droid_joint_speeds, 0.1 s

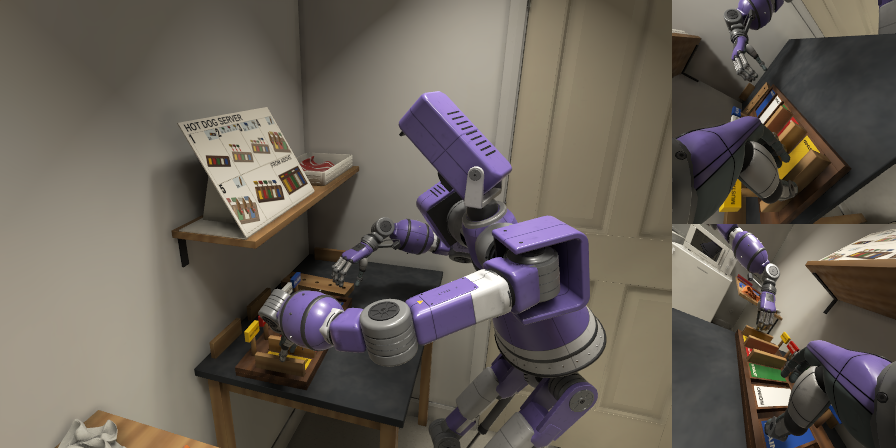R joints -8 38 42 126 87 -61 -40, 359 -340 128, 29 19 -94, 79 50 35, 62, tips 15 8 124, 21 85 125, 4 86 125, -13 86 121. L joints 104 17 -92 65 114 -56 -85, 563 -45 93, 26 -9 -96, 43 90 3, 28, tips 14 -25 125, 21 -68 125, 4 -68 125, -13 -69 122. Torso joints 425. Base. Camera 523 907 792, -9 -94 -34, -99 11 -2

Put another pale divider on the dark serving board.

[-0.16, -0.20, 0.27, 0.02, -0.32, 0.11, 0.42, 0.35, 0.000, 0.000, 0.000, 0.000, 0.000, 0.000, 0.000, 0.000, 0.000, 0.000, 0.000, 0.000, 0.03, 0.05, 0.02, 0.03, 0.02, -0.03, 0.10, 0.71, 0.000, 0.000, 0.000, 0.000, 0.000, 0.000, 0.000, 0.000, 0.000, 0.000, 0.000, 0.000, 0.000, 0.000, 0.000, 0.00]
